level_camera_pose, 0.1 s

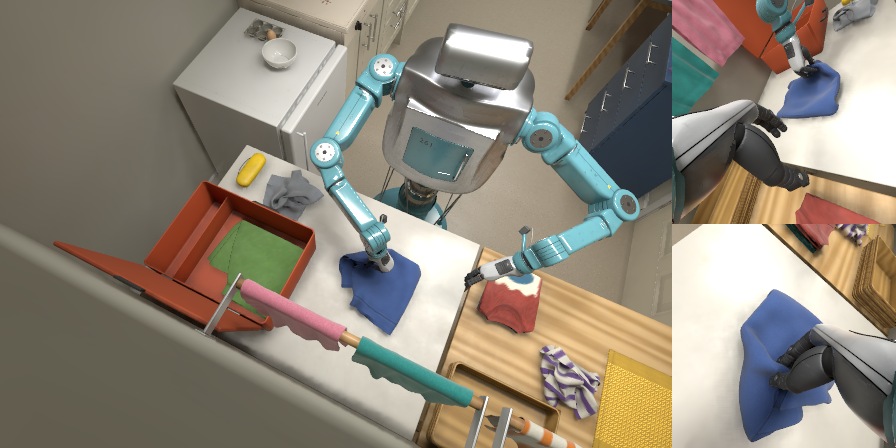R 142 1205 405, -34 91 25, 71 42 -57, 3, tips 16 35 126, 22 53 126, 6 54 126. L 458 1099 318, -3 100 -1, 96 3 28, 72, tips 15 -4 124, 21 -90 126, 4 -90 125. Base. Camera 1278, 1 91 41, 100 -2 0
R536801351466591525571542443003t500500500i500500500m500500500 L615775330497600499596503528072t500500500i500500500m500500500 B500500500

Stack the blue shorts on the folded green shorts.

R535798353472592526566538435000t503535483i497477489m499488494 L611775331496600498594505535074t500502500i500499500m500499500
